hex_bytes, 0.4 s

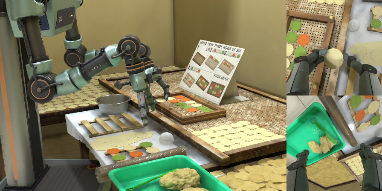R -5 425 1286, 20 98 -2, 11 0 99, 126, tips 0 -75 146, 12 74 147, -12 74 147. L 53 515 1771, 31 90 -32, -83 9 -54, 43, tips 0 30 145, 12 -26 146, -12 -33 147. Base. Camera 653, -1 27 96, 100 5 0

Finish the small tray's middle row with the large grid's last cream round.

7FF7FC804800800800000800800800800800800800800800A8C4DDA118E479A62BC69800800800800800800800800800800800800
